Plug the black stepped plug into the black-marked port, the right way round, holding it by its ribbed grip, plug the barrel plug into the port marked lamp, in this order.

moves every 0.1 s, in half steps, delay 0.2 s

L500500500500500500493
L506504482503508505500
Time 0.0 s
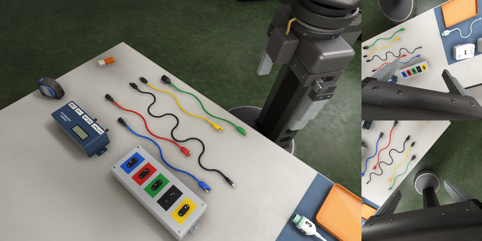C553 R504581432500600500478500598110e534484488 L538574320500600500522500402110e601493324

L516508457507518513489
L522516439510526520500
L525524436510530523493
L523530442507530523500
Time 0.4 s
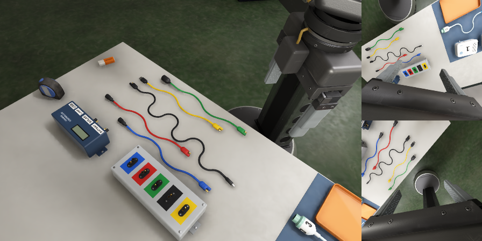C553 R503582432500600500478500598110e534484488 L540576313492600505511505401097e609498318

L517534450504530524494
L512540459503530522500
L510544465503532522493
L506548469503532522500
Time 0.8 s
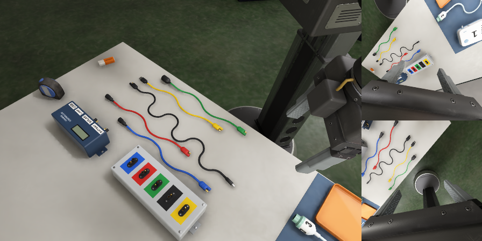C553 R504581432500600500478500598110e534484488 L544583302477597513487510401084e621511310

L503552477501532521493
L498556483498532522500
L492556491497532523494
L486556499497532523500
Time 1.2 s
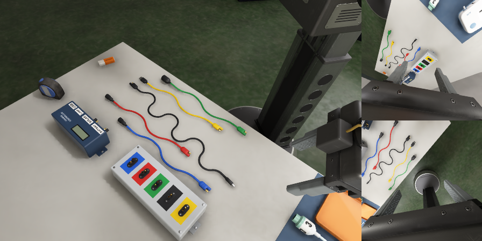C553 R504581432500600500478500598110e534484488 L545594296466592521463507408070e628525304

L482556504496532522493
L478556508494532521500
L475556513494530521494
L471556521494530521500
